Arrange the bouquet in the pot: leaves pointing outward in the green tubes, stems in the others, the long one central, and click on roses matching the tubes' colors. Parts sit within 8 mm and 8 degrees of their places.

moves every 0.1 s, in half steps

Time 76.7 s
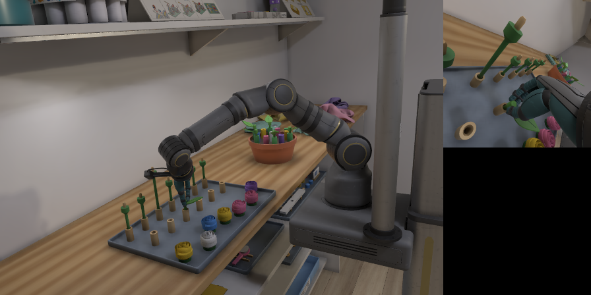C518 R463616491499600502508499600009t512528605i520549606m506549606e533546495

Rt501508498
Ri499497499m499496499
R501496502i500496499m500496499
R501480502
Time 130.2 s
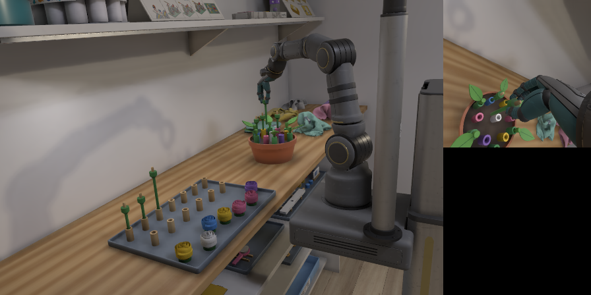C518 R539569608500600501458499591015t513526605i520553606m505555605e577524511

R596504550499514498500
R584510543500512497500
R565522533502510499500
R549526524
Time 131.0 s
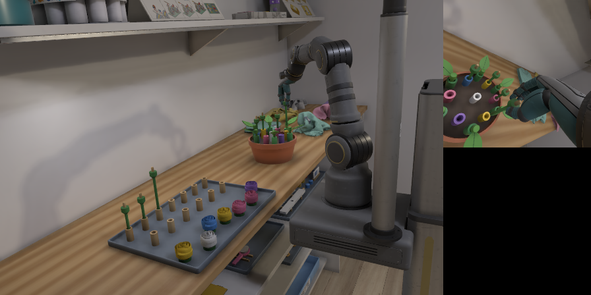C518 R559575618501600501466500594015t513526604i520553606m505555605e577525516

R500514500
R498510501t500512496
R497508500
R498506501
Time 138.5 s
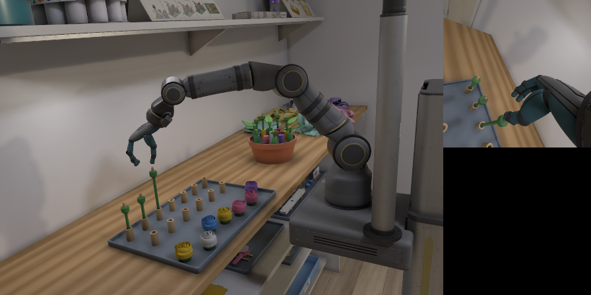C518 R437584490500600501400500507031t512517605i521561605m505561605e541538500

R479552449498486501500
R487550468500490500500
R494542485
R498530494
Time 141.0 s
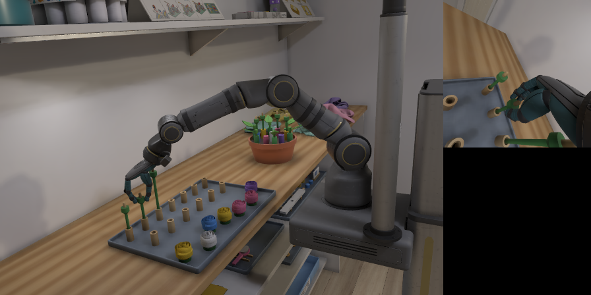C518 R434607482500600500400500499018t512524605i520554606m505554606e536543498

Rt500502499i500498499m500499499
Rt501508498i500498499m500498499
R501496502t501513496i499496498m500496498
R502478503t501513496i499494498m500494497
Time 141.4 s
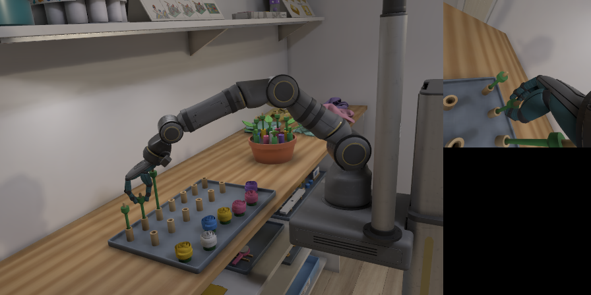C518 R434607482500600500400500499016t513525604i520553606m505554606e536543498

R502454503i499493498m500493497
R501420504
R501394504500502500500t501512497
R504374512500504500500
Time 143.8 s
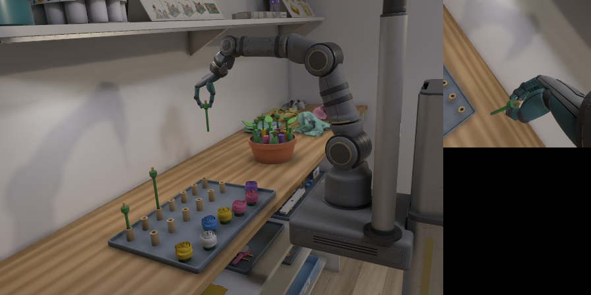C518 R483561565499600500406499534015t513525604i520552605m505553605e570525511

R599524596500512500500
R601524595499514498500
R604524593499514498500
R608524588500512500500
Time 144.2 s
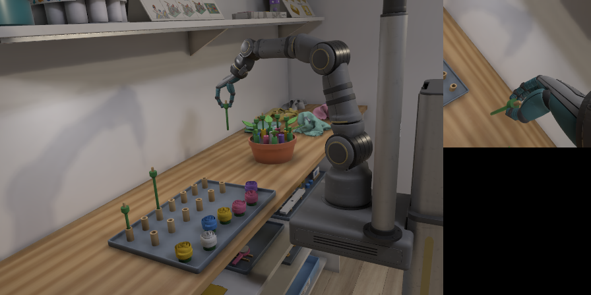C518 R501565581499600500409499541015t513525604i520552605m505553605e573524512

R610526584500512500500t502513496m500494498
R608524578502512499500
R603524574500512497500
R594522564502510499500
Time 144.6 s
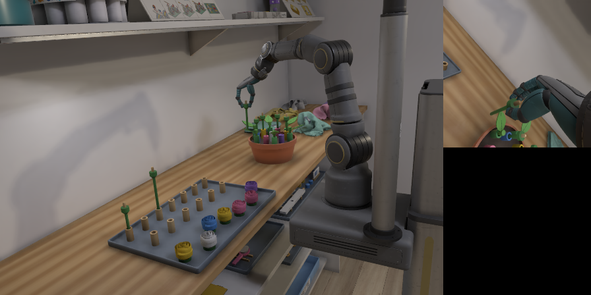C518 R519569595499600500412499547015t513525604i520552605m506553605e576525514

R582520555500508500500
R569520542500506500500
R555518533
R538518522
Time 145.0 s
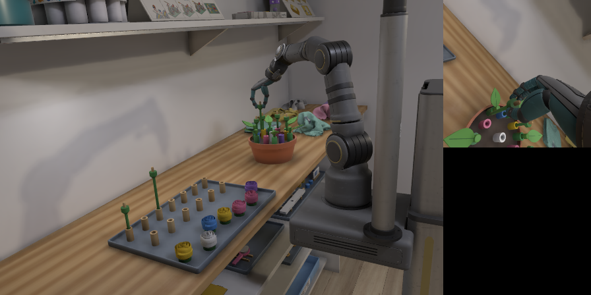C518 R533573603499600500414499551015t513525604i520552605m506553605e577525517

R525516514500502500500
R510516508
R505514504
R498514501
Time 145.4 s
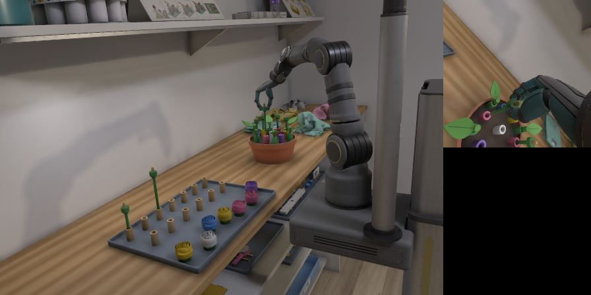C518 R536575605499600500414499551015t513525604i520552605m506553605e577526518

R498512501
R498510501
R500506500
R500504500
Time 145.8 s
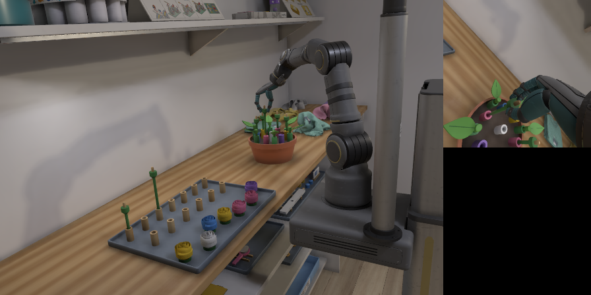C518 R536577605499600500414499551015t513525604i520552605m506553605e577526518

R500504500
hold
hold
R498500501
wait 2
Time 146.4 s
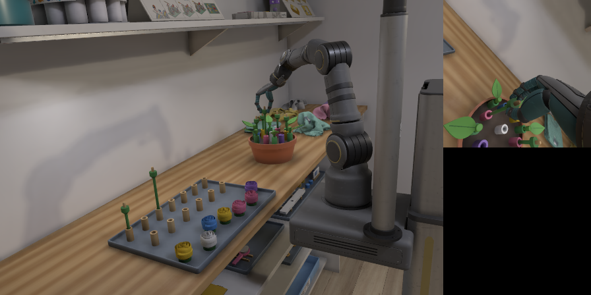C518 R536578605499600500414499551015t513525604i520552605m506553605e577526518

hold
R499500498
R499502498
R499506498
R499512498
R500514500
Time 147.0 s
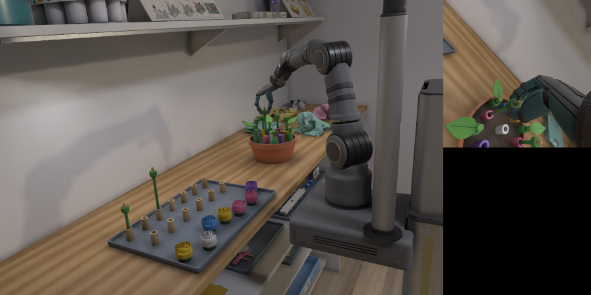C518 R536579604499600500414499551015t513525604i520552605m506553605e577525518

R500516500
R500514500
R498512501
R498508501
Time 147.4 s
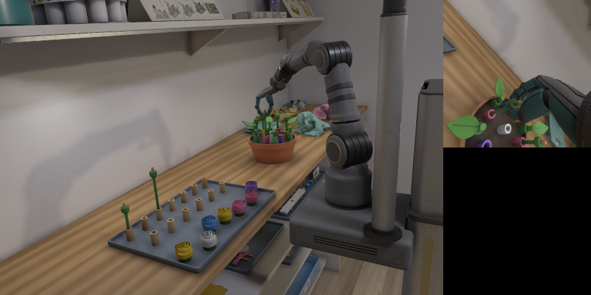C518 R536581604499600500414499551015t513525604i520552605m506553605e577526518

hold
hold
hold
R500508500
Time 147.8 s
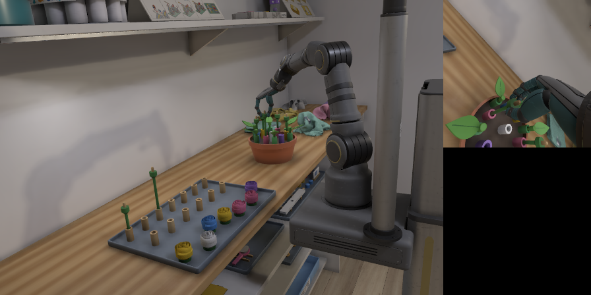C518 R536582604499600500414499551015t513525604i520552605m506553605e577526518

R500516500
R500526500
R500532500
R498532501
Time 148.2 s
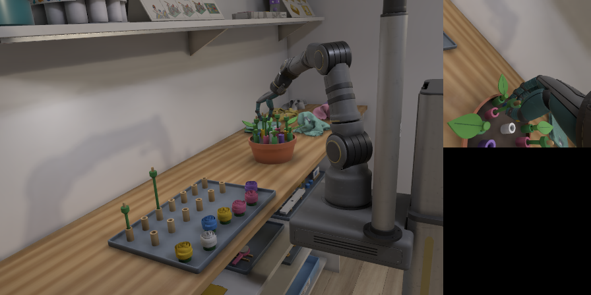C518 R536587604499600500414499551015t513525604i520552605m506553605e577526518

R500528500t502509497i499495498m499495498
R498518501t501503499i500498499m500498499
R500512500t500499500i500501500m500501500
Ri500501500m500502500
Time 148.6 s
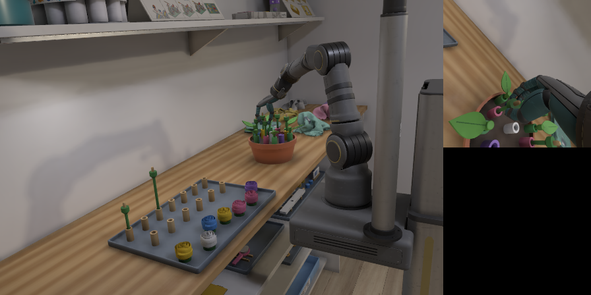C518 R536590604499600500414499551018t513523604i521553605m506554605e577526519

R500500500t500499500i500502500m500502500
R500482503t500498500i500503500m500503500
R498464501t500494500i500507500m500505500
R489452495m500505500
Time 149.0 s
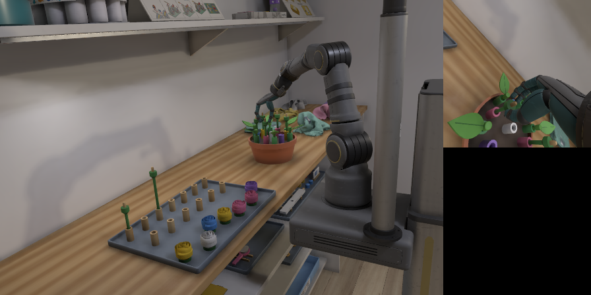C518 R536586604499600500414499551026t513520604i521559605m506558605e577526519

R476450487500498500500i499504500m500504500
R449458470500494500500
R423470454500490500500
R399482436500486500500
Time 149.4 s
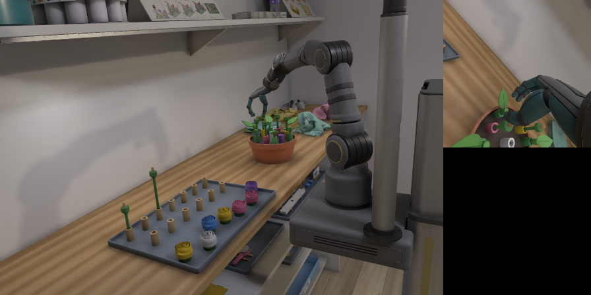C518 R527580599499600500412499548031t513517604i520561605m506561605e577525516

R388490427501486502500
R386496421501484502500
R385498417501484502500
R389500414501484502500
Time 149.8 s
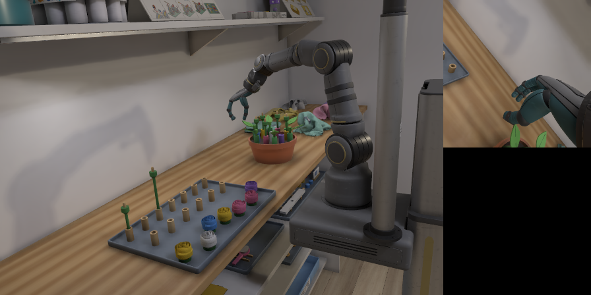C518 R507579585499600501408498540031t513517604i520561605m506561605e575524512

R389500412500484503500
R392500409500484503500
R394500405500482503500
R398500403501482502500
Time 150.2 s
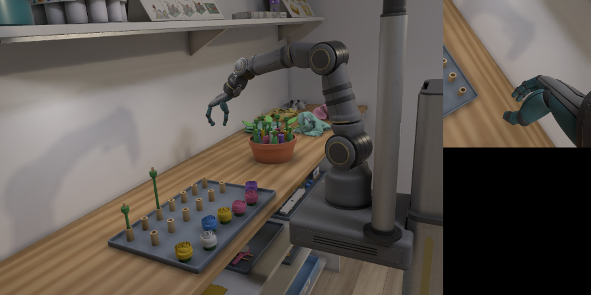C518 R488579569497600501405497530031t513517604i520561605m506561605e572525511

R401500401500484503500
R404498399501484504500
R408500396501484504500
R410498392500484503500
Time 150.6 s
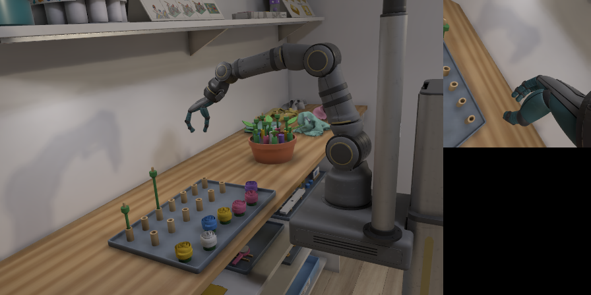C518 R471579552496600501402495521031t513517604i520561605m506561605e568525510

R413500390500484503500
R416500388500484503500
R420500385500482503500
R423498383500484503500
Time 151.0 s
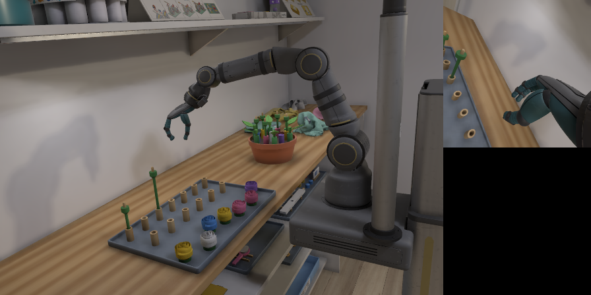C518 R456579532495600500401495511031t513517604i520561605m506561605e561527510

R424498382500484503500
R430500380500484503500
R432500379500484503500
R437500376500484503500
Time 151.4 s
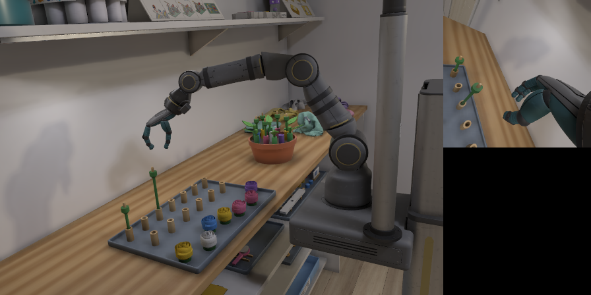C518 R444579511494600500400494502031t513517604i520561605m506561605e552531507

R439502374501484504500
R443506374501482504500
R446512374500482503500
R452520380500484503500
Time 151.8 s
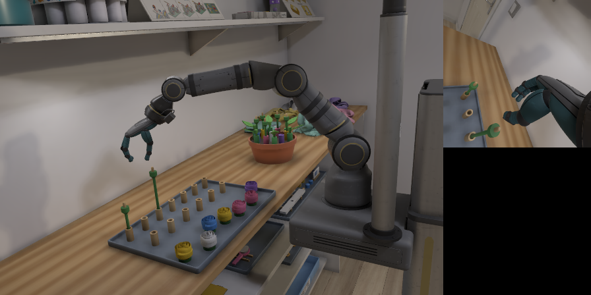C518 R433580489492600500401492491031t513517604i520561605m506561605e542537502

R458530385500486503500
R468540403500488503500
R475548422500488503500
R482552447
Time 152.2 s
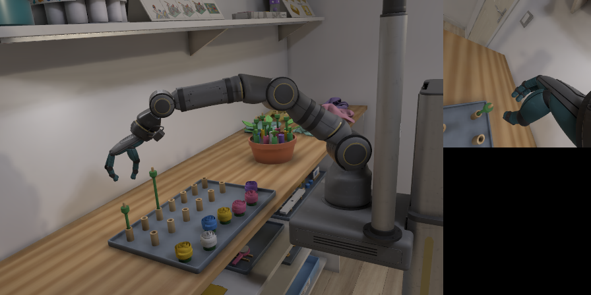C518 R427587472491600499402491484031t513517604i520561605m506561605e534544496

R489550466498494501500
R496540483498496501500
R500530493
R502522499
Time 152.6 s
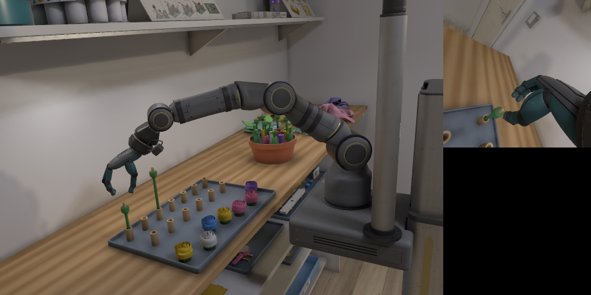C518 R426594469491600498402491482031t513517604i520561605m506561605e532547494

R501516502
R500514503
R500510503
R501508502
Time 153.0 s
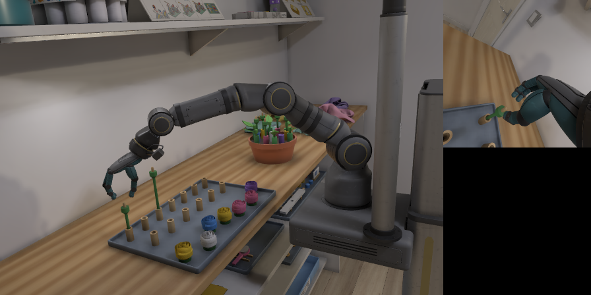C518 R426597469491600498402490482031t513517604i520561605m506561605e532547494

R501506502
R501504502
hold
hold
R501500502
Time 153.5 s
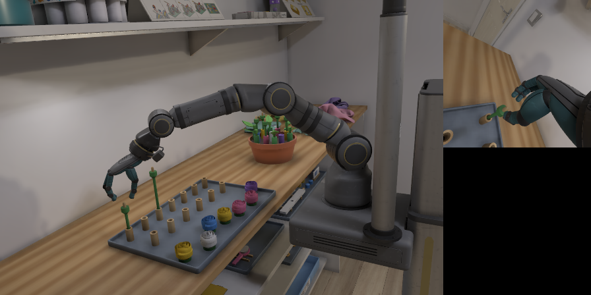C518 R426598469491600498402490482031t513517604i520561605m506561605e532547494

hold
hold
R501510504
R501522504
R501534504
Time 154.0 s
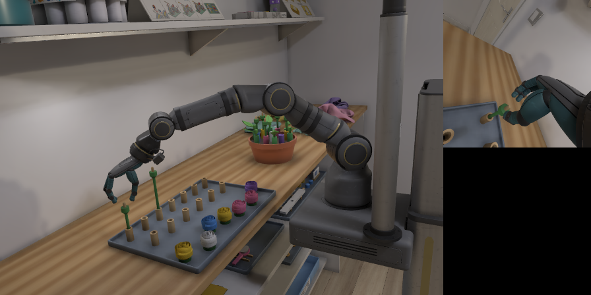C518 R426601469491600498402491482031t513517604i520561605m506561605e532547494

R501536504
R501532502
R501524502t500503500i500497500m500497500
R501516502t500505500i500495500m500495500
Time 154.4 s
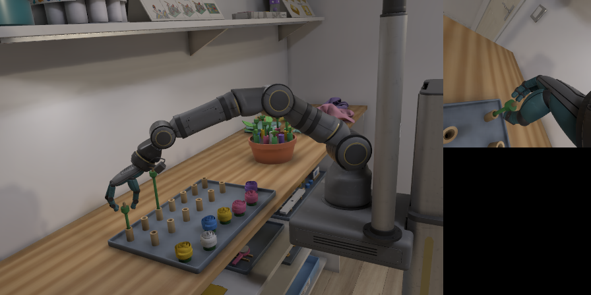C518 R426606469491600498402490482028t513519604i520559605m506560605e531548494

Ri500495500m500495500
Rt499504500i500495500m500495500
Rt499504500i500495500m500495500
R501500502t500504500i500495500m500495500
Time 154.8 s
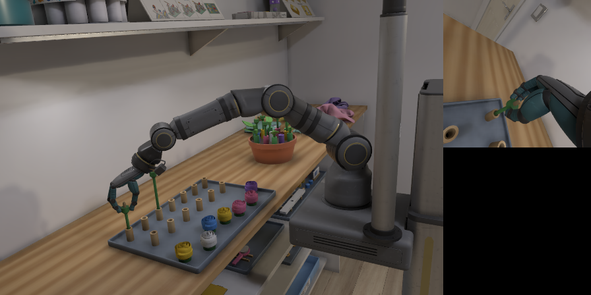C518 R426607469491600498402490482018t513523605i520554606m506554606e531548494

Rt500499500m500494500
Rt500504499i500498499m500498499
Rt501510497i499497498m499497498
Rt501515496i499496498m499497497
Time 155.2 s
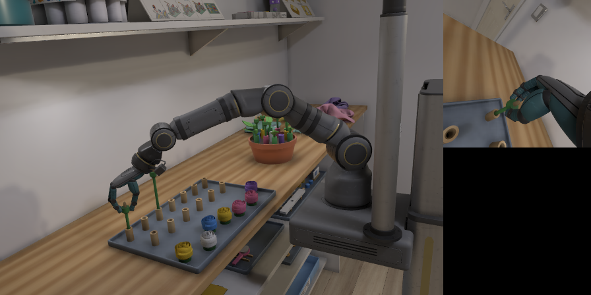C518 R426607469491600498402490482016t513524604i520553605m505552605e531548494

R501496502t501513497m500496498
R501478502i499494499m500495498
R501456502m500494498
R501424504500500503500i499493498
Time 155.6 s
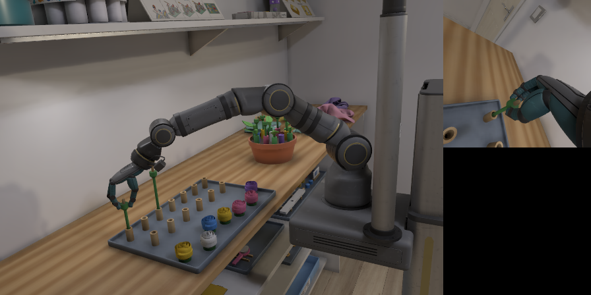C518 R426603469491600498402491482015t513525604i520553606m505553605e531548494

R502398506
R504378512500504500500
R508370521500506500500
R516372537500508500500
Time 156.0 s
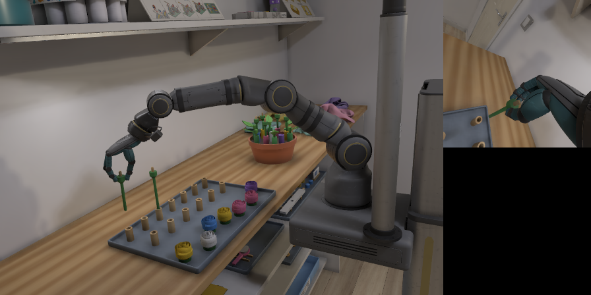C518 R427583471490599499402490484015t513524604i520552605m505552605e533546494

R525378556500510500500
R531390576500510500500
R538402588500510500500
R543418599500510500500
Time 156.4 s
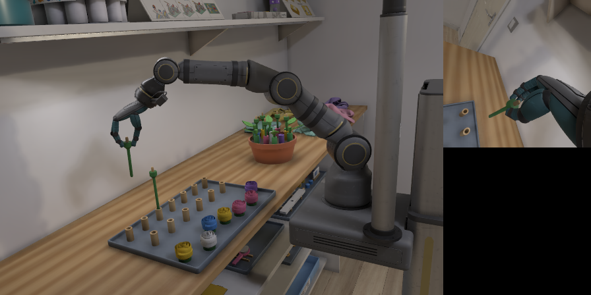C518 R431566482490599499401490489015t513524604i520552605m505552605e537541498

R550432606500510500500
R556446615502512499500
R560456617502510499500
R564468619499510498500
